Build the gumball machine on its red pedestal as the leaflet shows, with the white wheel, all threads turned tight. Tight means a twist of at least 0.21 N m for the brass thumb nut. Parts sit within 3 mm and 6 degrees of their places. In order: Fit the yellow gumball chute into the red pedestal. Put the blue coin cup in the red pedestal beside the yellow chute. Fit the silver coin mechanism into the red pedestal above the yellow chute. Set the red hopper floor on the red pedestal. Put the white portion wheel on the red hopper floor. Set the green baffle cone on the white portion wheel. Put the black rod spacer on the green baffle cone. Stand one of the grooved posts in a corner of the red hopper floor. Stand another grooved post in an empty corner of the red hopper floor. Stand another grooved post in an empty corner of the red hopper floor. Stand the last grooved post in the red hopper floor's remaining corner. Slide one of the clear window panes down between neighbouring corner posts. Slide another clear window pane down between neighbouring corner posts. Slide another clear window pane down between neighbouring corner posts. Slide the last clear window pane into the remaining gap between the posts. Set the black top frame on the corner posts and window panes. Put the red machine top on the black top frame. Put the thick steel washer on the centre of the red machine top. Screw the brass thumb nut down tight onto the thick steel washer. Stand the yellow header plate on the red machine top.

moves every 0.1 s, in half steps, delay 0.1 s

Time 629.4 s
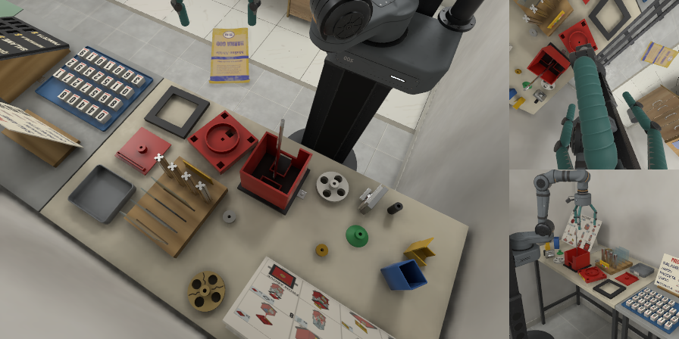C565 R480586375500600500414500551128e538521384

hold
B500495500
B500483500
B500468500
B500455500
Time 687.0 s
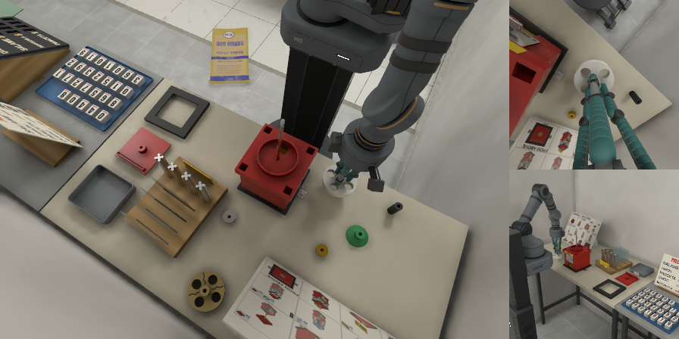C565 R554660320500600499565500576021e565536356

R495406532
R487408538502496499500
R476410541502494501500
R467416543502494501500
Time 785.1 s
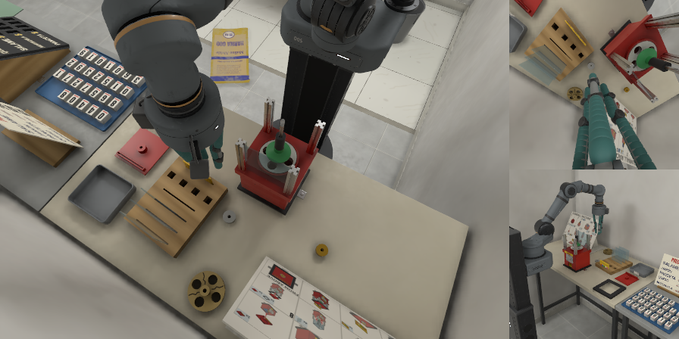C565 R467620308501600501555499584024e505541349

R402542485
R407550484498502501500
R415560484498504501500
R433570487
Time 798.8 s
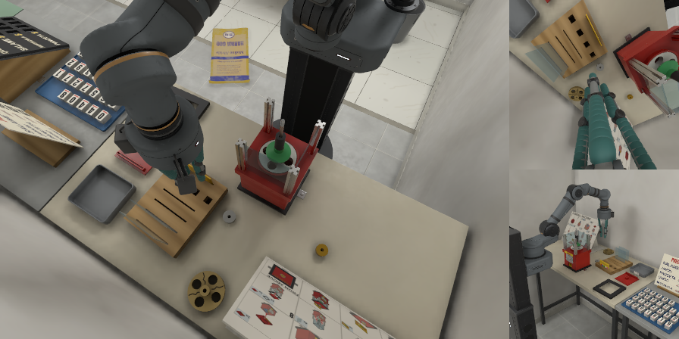C565 R457628303499600499550502586025e496545346

R405552475
R411554477
R425554479
R452548484
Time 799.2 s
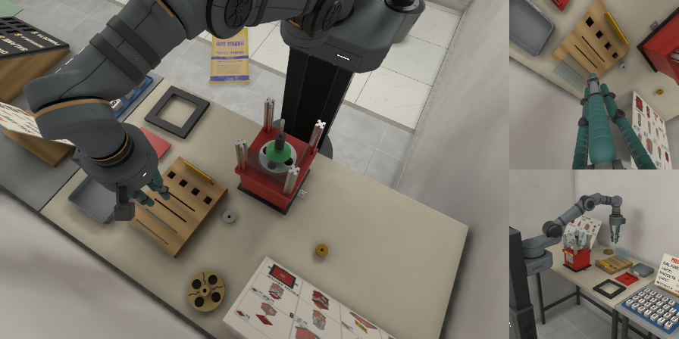C565 R438640299499600498559502581025e479566342

R478540490
R494522492
hold
R498500499499500502500
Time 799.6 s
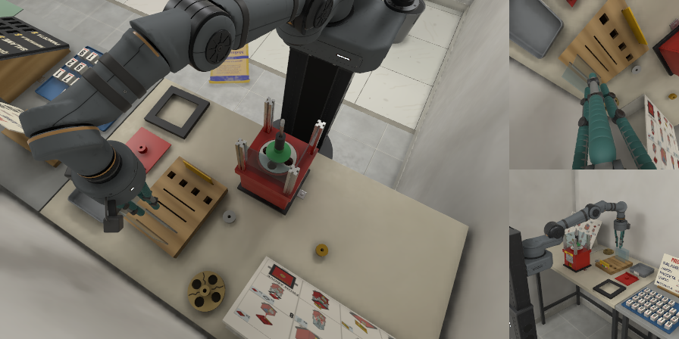C565 R433647297498600497558503581025e476571341

hold
hold
hold
hold
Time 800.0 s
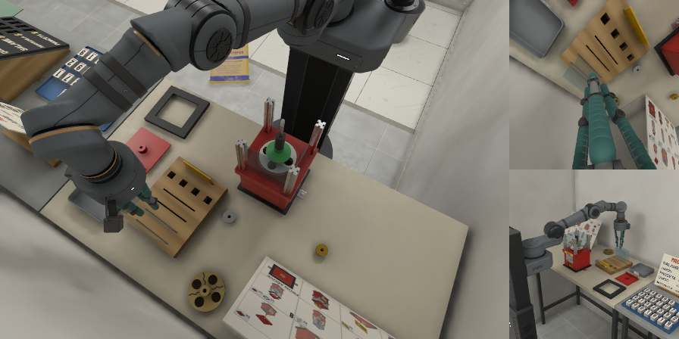C565 R433647297498600497558504581025e477570341

hold
R497516497
R494532492502500499500
R496542493
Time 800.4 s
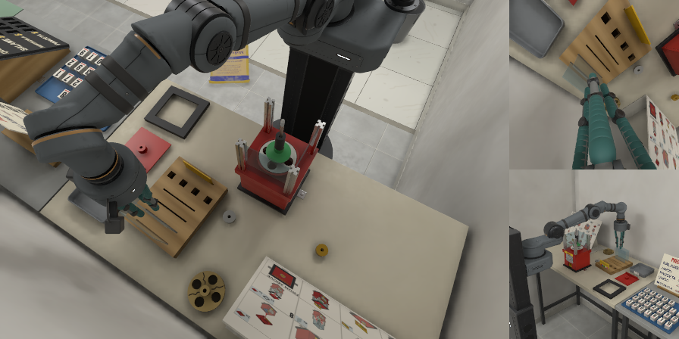C565 R433650297498600498558503581025e475575340

R496542499
R501534502
R504524501
R502514501
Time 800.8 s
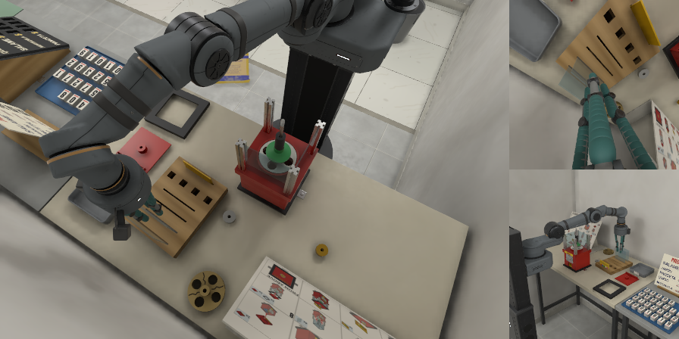C565 R433658297498600498558502581025e475578339

hold
hold
R500498500500500500475
hold
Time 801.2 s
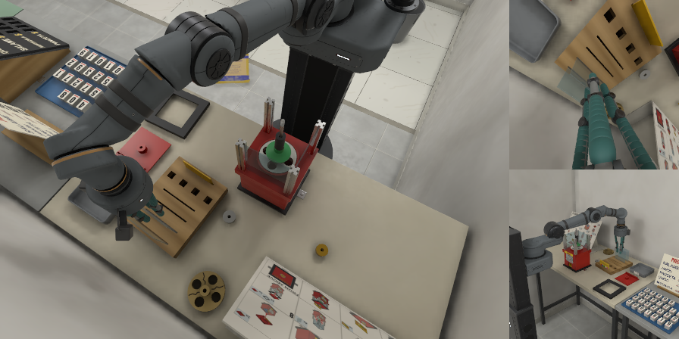C565 R432658297498600498558502581025e475578339

hold
hold
hold
hold
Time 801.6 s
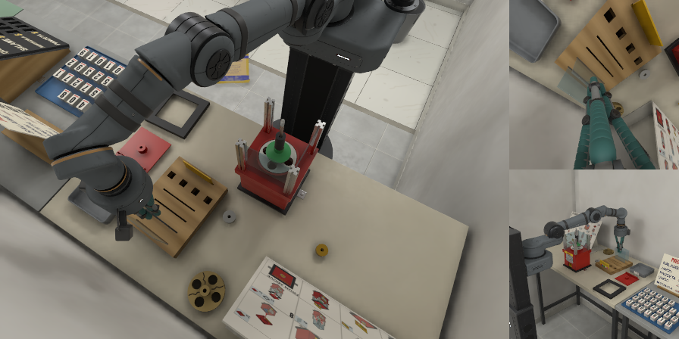C565 R432658297498600498558502581008e475578339

hold
hold
R500500500
hold
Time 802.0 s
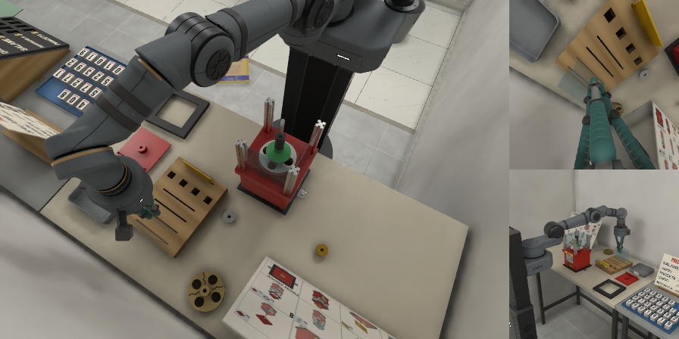C565 R432658297498600498558502581007e475578339

hold
R500478500
R500454500500496500500
R505436504500486500500
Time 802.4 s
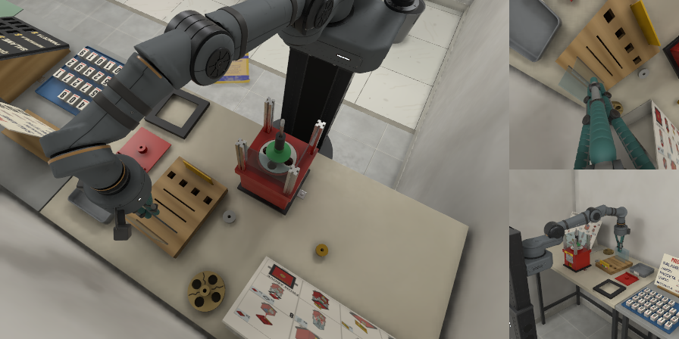C565 R433654297498600499557502582007e475576340

R512426508499474502500
R530420519500462500500
R546418530500454500500
R556420537500452500500
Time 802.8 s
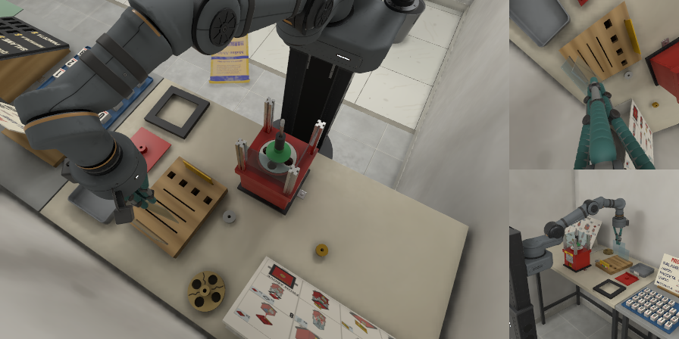C565 R438636300498600497533504594007e481558345

R563426541502452501500
R565432543502452501500
R567436544502452501500
R568438544502452501500
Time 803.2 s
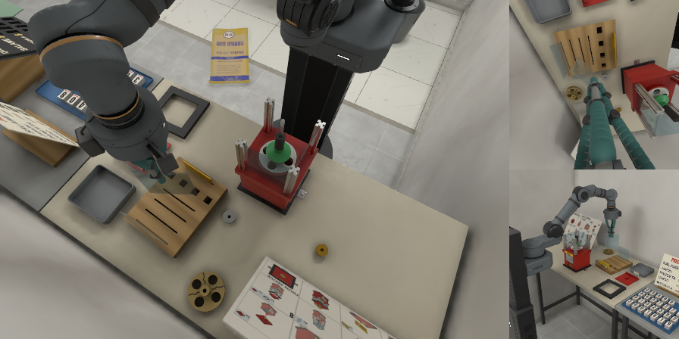C565 R452621309497600495497505600007e495538355

R570440545502452501500
R572442547504452499500
R574444548504452499500e561462549
R574446548502452501500
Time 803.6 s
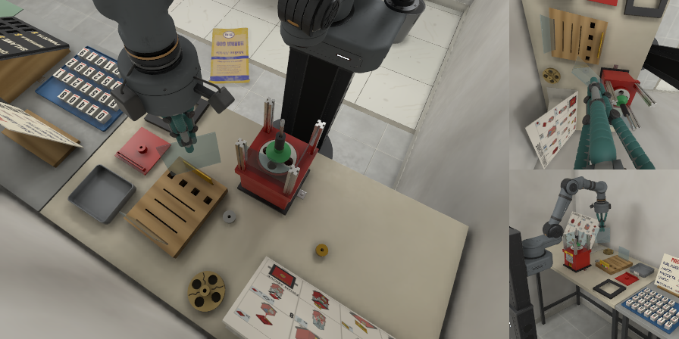C565 R468607319497600495461504592007e509527367

R574448548502452501500
R574448548504452501500
R574452548504454501500
R570460545502456501500
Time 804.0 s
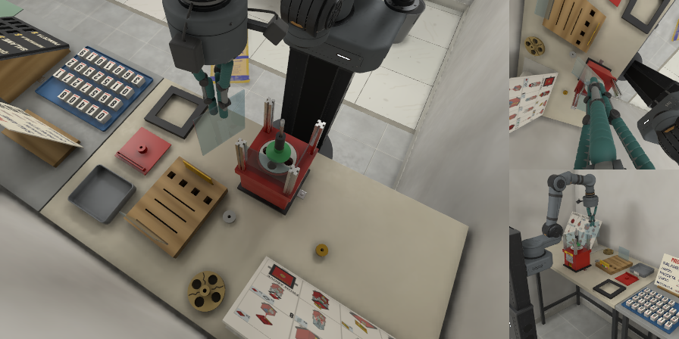C565 R484596329496600494430502572007e523521382

R565468541502460501500
R549482533502470499500
R531496521502480499500
R514502508502490499500
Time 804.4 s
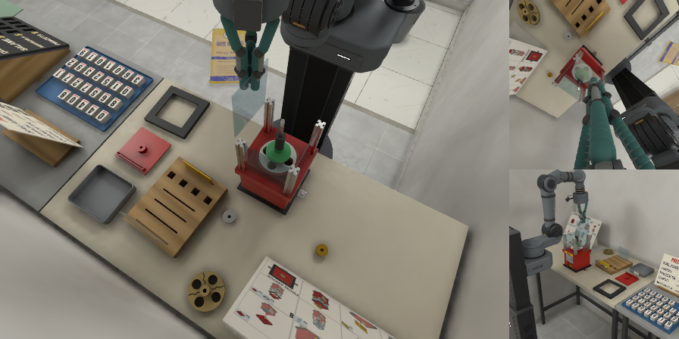C565 R496591337497600493415501553007e529521392

R504502501
hold
R500500500500500500500
hold
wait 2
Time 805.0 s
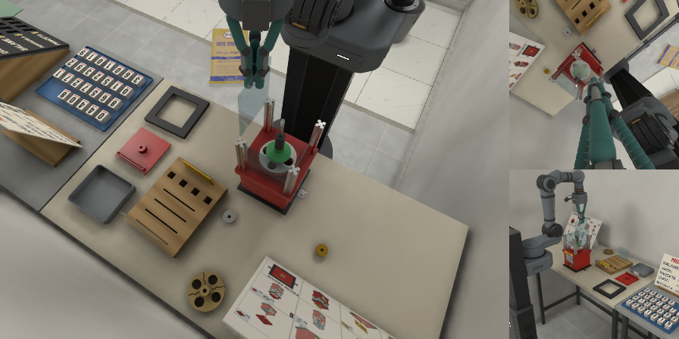C565 R496592337497600494414501552007e529521392

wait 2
R503502497
R505504495
R505506497
R502506499
R500506500
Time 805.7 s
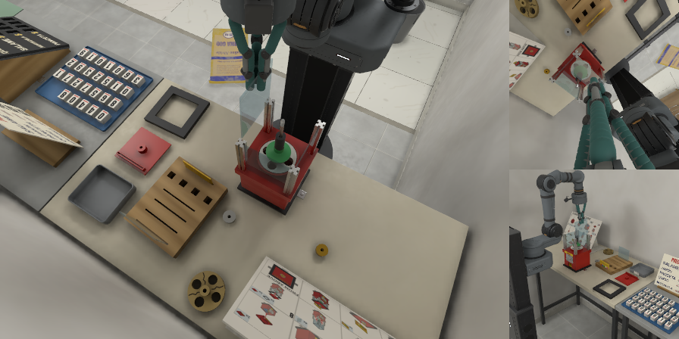C565 R497593336497600494414501552007e530521392

R500506500
R500504500
hold
hold
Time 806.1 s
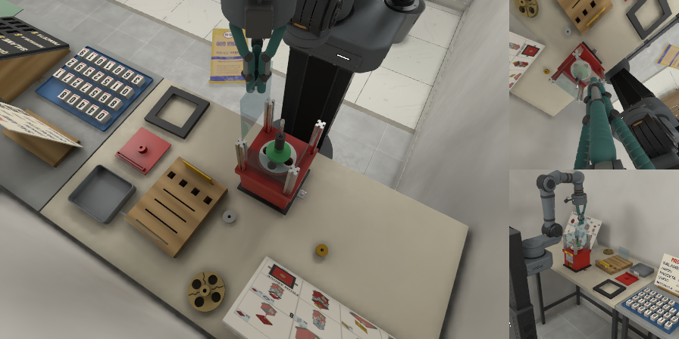C565 R497594336497600494414501552007e530521392

R501502502
hold
R500502500502500499500
R499502498505500497500
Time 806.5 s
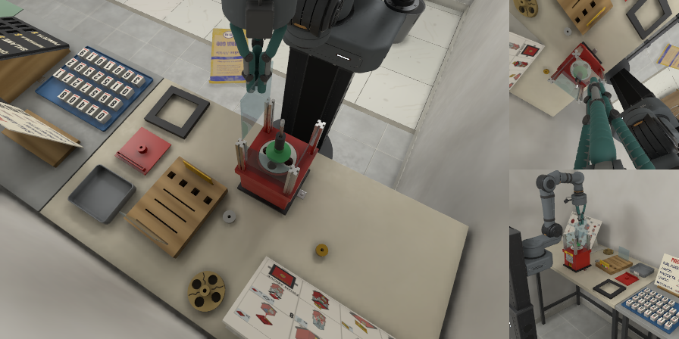C565 R497594337497600495414501552007e530521391

R497504495505500497500
R495504495505500497500
hold
hold
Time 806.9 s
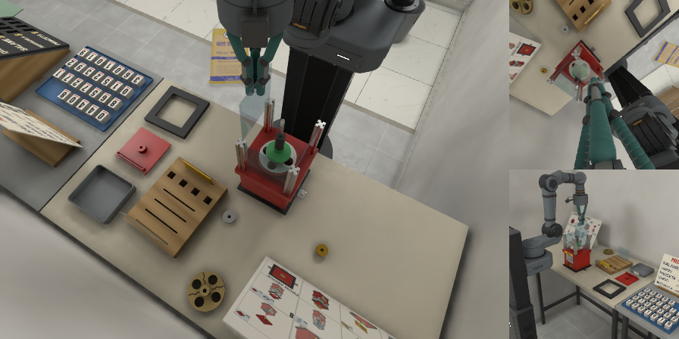C565 R496595336499600498415501552007e528521388

hold
R499516498502500499500
R497538495
R499558496
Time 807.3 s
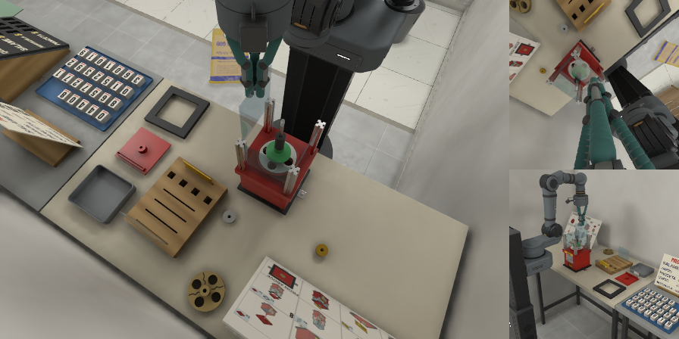C565 R496601335500600499415500552007e527521386

R501570498
R502576501
R502576501
R500564500
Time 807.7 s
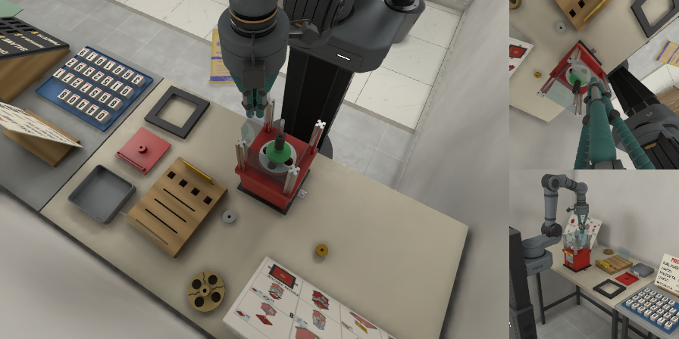C565 R496616335500600500415500552007e526521382

R500548500
R501532502
R501518502
R500508500
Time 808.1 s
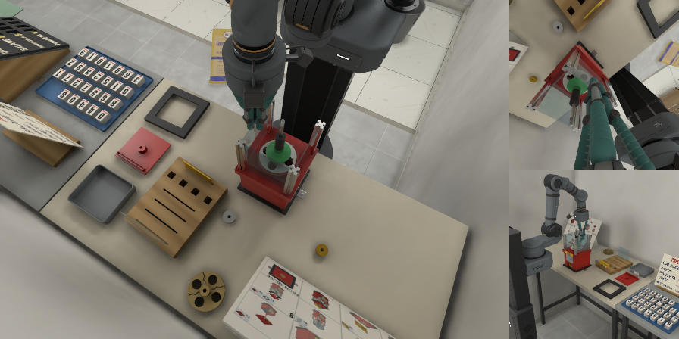C565 R496624335500600499415500552007e524521380

hold
hold
hold
R500500500500500500511
hold
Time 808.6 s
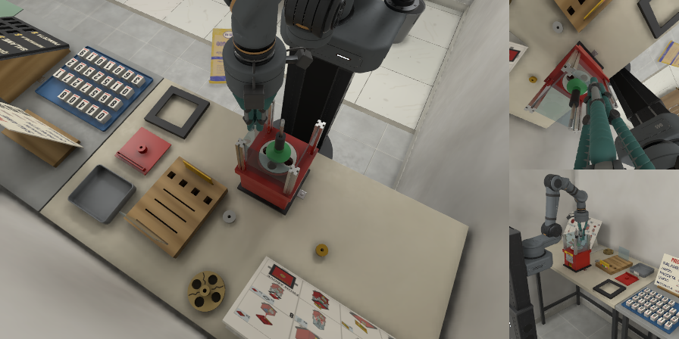C565 R496624335500600499415500552007e524521379

hold
hold
R500496500
R500476500
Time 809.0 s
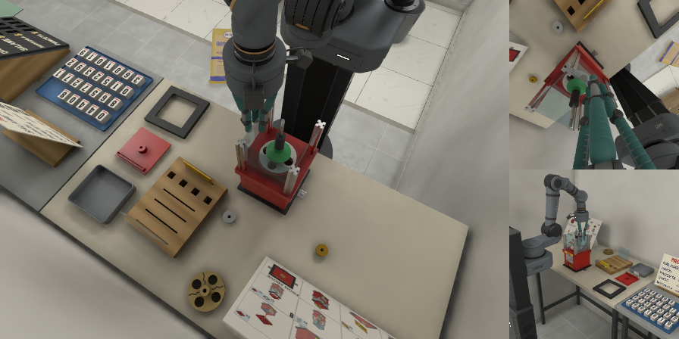C565 R496624335500600499415500552018e524521380

R498454499500502500510
R491438495500514500500
R477436485500528500500
R446458464498542501500
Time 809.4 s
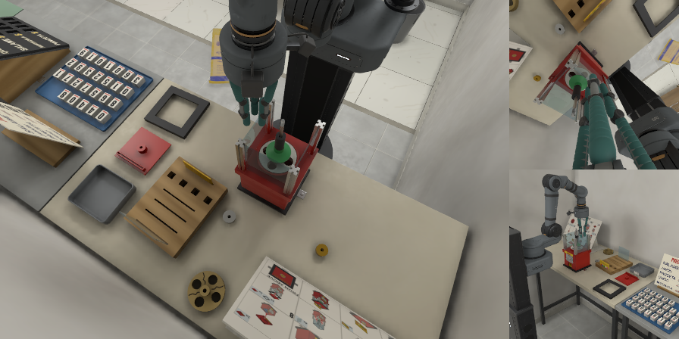C565 R494611334500600498421501561028e525521382

R420488446498552501500
R407512440498556501500
R407526440495558503500
R411536441493558502500
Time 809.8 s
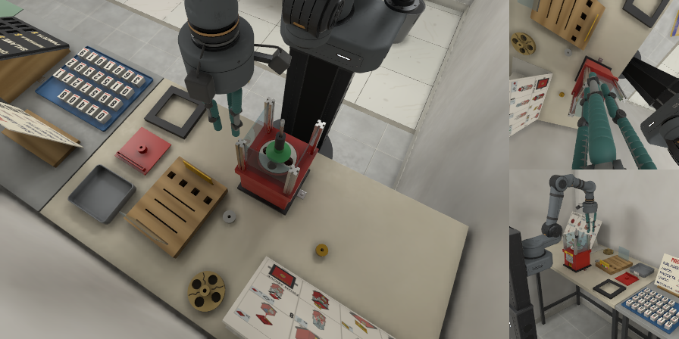C565 R478611323498600498447501585028e513525369

R413540442493556502500
R413544442493556502500
R412548444493556504500
R414550444493556504500
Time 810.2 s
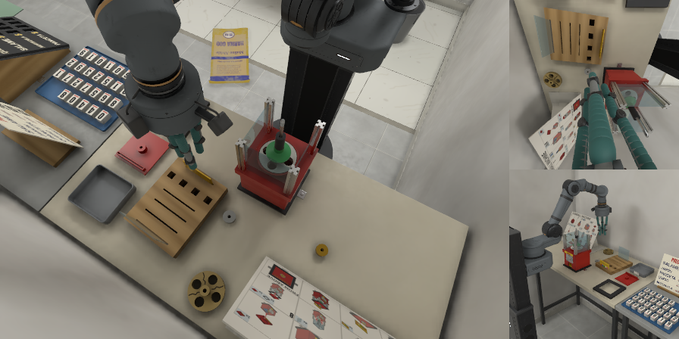C565 R457622309496600495492505600028e499536356

R414552444491556502500
R414554444491558502500
R415556447491556502500
R425558450491552502500
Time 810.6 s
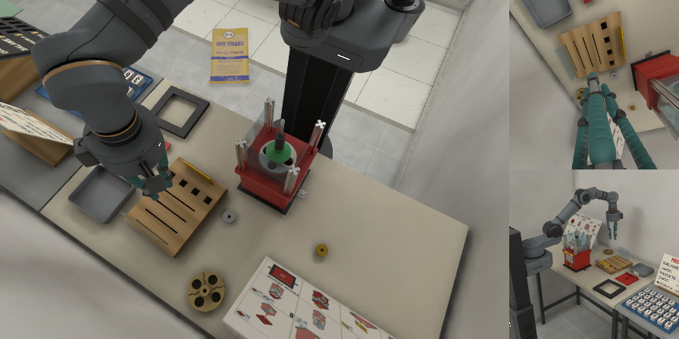C565 R441632299494600493530508595028e484554345

R433558456491548502500
R455552468493532502500
R476542483496516501500
R492522491496508501500
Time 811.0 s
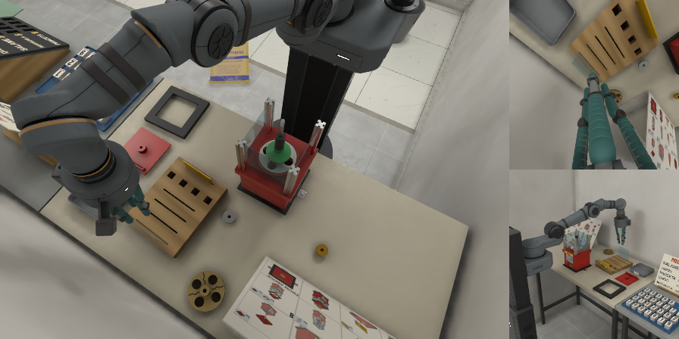C565 R429643292492599492556511582028e476573340

hold
hold
hold
hold
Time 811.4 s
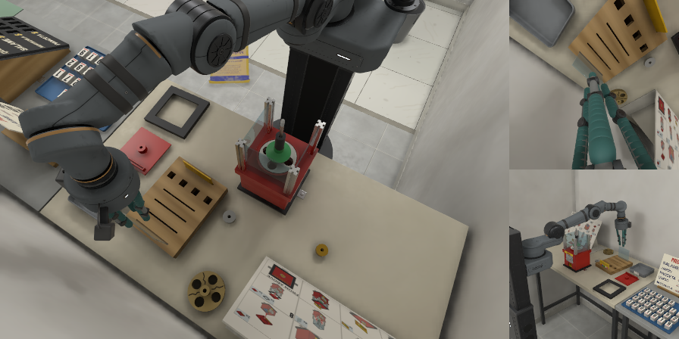C565 R429645291491599490558513580028e476572340

hold
hold
R493520494502500501500
R488538490e468586495
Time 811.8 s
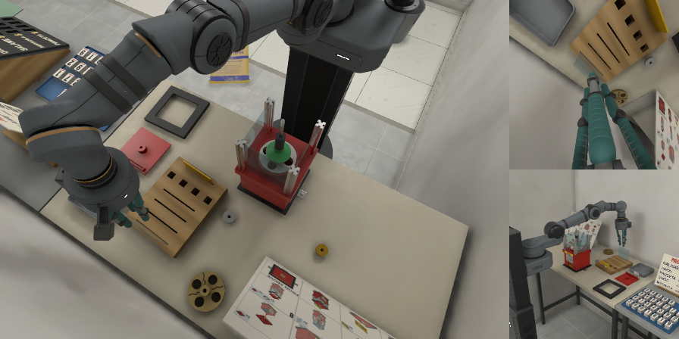C565 R428648290491599491558513581028e475575340

R491546493e469580508
R496542501e481534515
R503524505
hold
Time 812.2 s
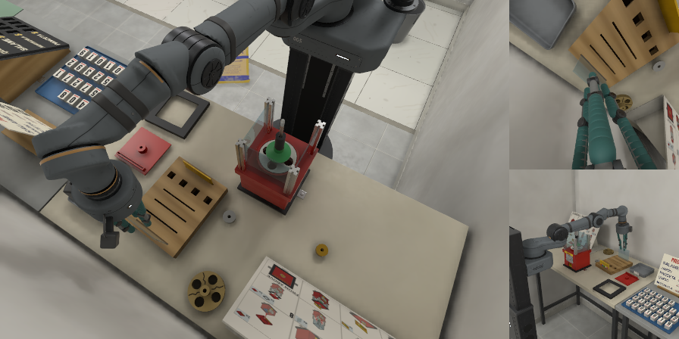C565 R427655290491599491558512581028e471585342

hold
R499502498501500498472
hold
hold
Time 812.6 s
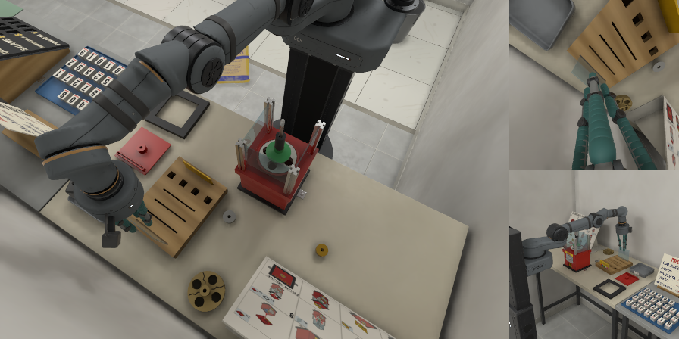C565 R427655290492599491558512581021e471586342

hold
hold
hold
hold
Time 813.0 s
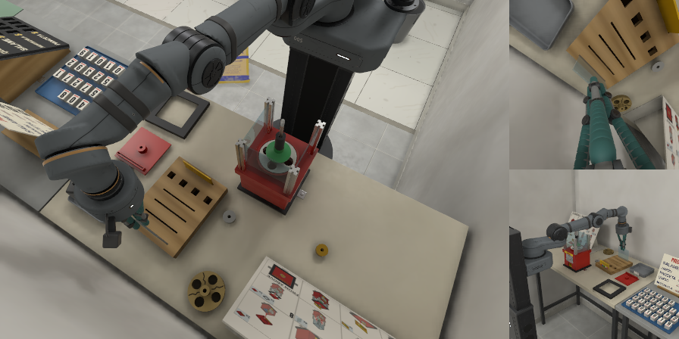C565 R427655290492599492558511581008e471586341

hold
hold
hold
hold
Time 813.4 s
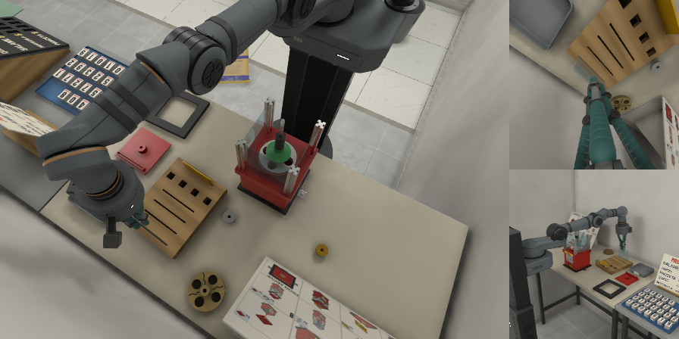C565 R428655290492599492558511581007e471585341

R500482500
R501466502
R503458505
R505456505
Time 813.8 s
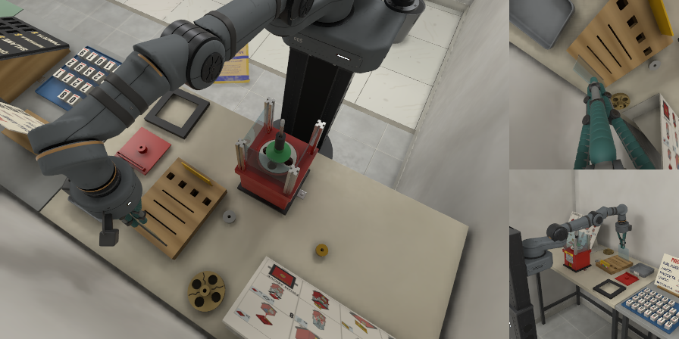C565 R428649291492599491558512581007e471581343

R513444506502498501500
R525432513
R542420522e514436533
R553414534502498499500
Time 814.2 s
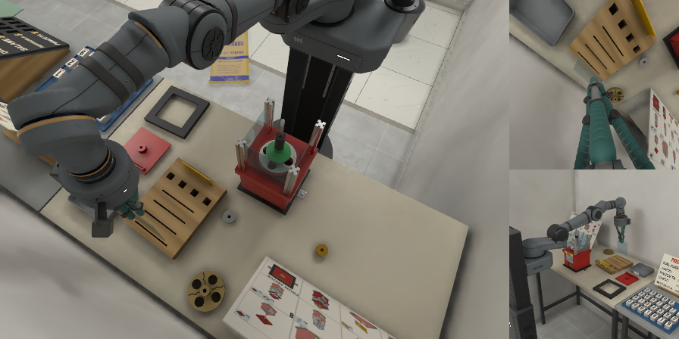C565 R435632294491599492557512581007e473570347

R560416538
R567422536505498497500
R571426537
R570428539504498499500
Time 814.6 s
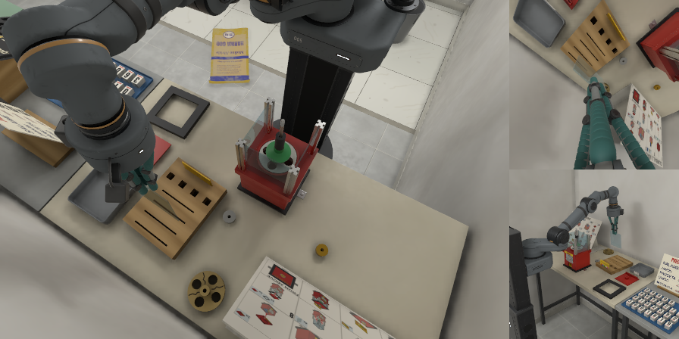C565 R447616301491599493556510582007e481554357

R571428541505498497500
R573430542505500497500
R576434540505500497500
R578434541506498500500
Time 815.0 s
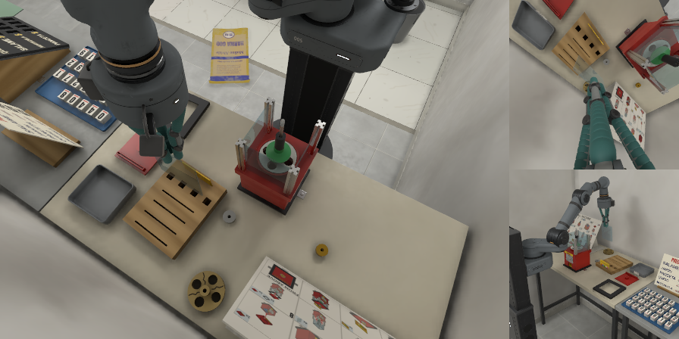C565 R463601310492600495555508583007e490541366

R577436543
R580438541505498497500
R579442543505498497500e535472529
R582444542505498497500
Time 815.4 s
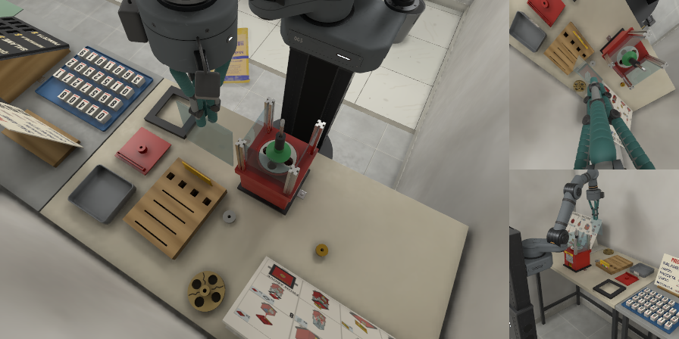C565 R480587319492600497554507584007e499532375

R583446544504498499500
R585450545506498500500
R589458546
R591468547505500497500
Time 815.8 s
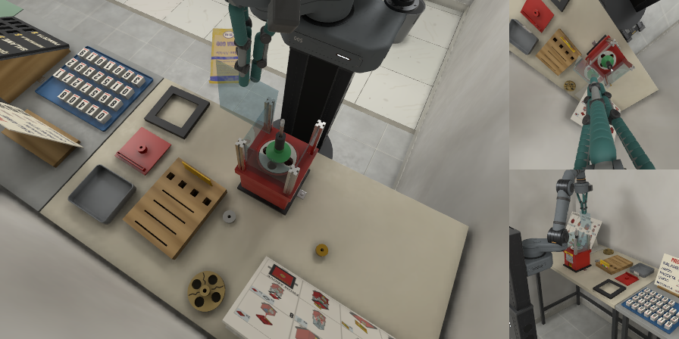C565 R499575329492600499553505585007e507526383

R592486549505498497500
R589508546504498499500
R571542537504498499500
R547566524505498497500
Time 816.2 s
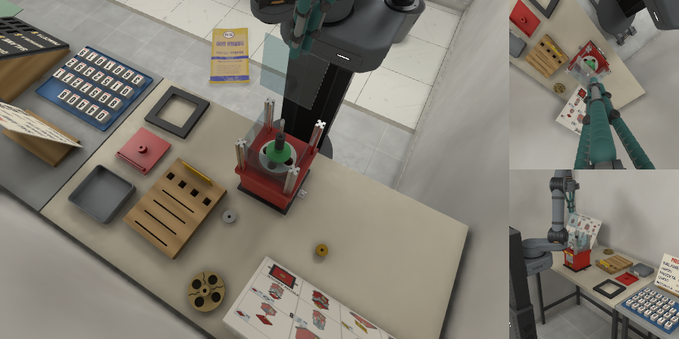C565 R519579339492600503551502586007e512523392

R524562511
R508546502
R502524501
hold
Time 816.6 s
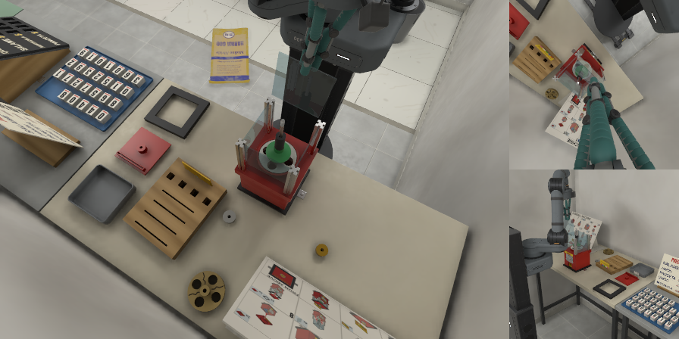C565 R520588340493600503551501586007e512524395

R500500500
hold
hold
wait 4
R500504494
